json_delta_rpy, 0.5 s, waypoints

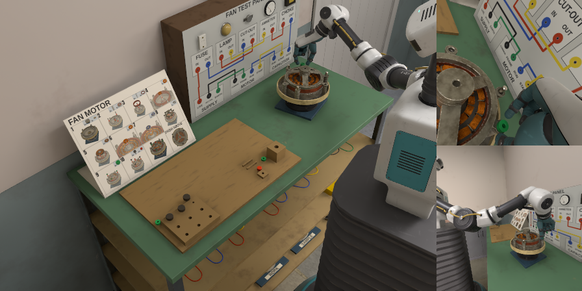R 572 -503 147, 2 3 -100, 87 49 3, 13, tips 15 27 124, 15 66 126, 7 44 70, -10 41 62, -22 40 58. Base. Camera -101 917 1098, 46 -58 -67, -80 -59 -4

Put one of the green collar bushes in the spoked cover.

{"arm": {"position": {"x": -0.3, "y": 0.8, "z": 13.2}, "rotation": {"roll": -1.6, "pitch": 1.3, "yaw": 0.0}, "grip": 0.02, "thumb": {"thumb_x": 0.1, "thumb_y": 6.8, "thumb_z": 0.0}, "index": {"index_x": 1.1, "index_y": -11.3, "index_z": -0.8}, "middle": {"middle_x": 0.0, "middle_y": 0.0, "middle_z": 5.0}, "ring": {"ring_x": 0.0, "ring_y": -1.0, "ring_z": 4.0}, "little": {"little_x": 1.0, "little_y": -1.0, "little_z": 2.0}}, "base": {"forward": 0.0, "left": 0.2, "turn_left": 0.0}}
